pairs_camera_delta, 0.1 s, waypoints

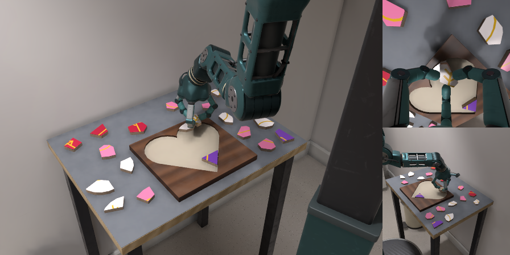R 8 -20 1161, -1 80 61, 74 41 -53, 28, tips 0 -22 136, 19 11 136, -19 11 136. Base. Camera 731, 0 -80 -61

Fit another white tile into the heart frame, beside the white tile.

position x=+12 y=+12 z=+1 rotation rx=-0.1 ry=+1.0 rz=+0.6 grip=-15 thumb thumb_x=+0 thumb_y=+2 thumb_z=-1 index index_x=-7 index_y=-4 index_z=-4 middle middle_x=+6 middle_y=-3 middle_z=-4 | base forward=+0 left=+0 turn_left=+0.1
